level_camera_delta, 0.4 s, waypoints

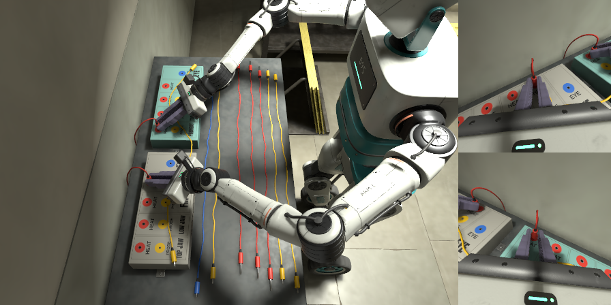R -223 892 701, -77 57 -30, -36 -1 93, 19. L -226 893 490, -76 57 32, 39 0 92, 13. Base. Camera 971, 1 83 55, 100 -1 0

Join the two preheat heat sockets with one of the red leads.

R500499500500500500509 L500498500500500500515 B500500500
